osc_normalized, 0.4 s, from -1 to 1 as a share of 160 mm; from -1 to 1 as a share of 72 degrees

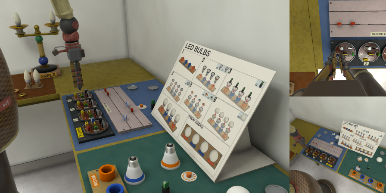R 256 476 853, 0 0 -100, 49 -87 0, 10. Base. Camera 735 -704 1286, -13 91 -39, 99 11 -6

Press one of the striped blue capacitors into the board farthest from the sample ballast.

[0.001, -0.002, -0.058, -0.003, 0.005, 0.005, 1.00, 0.000, 0.000, 0.000]
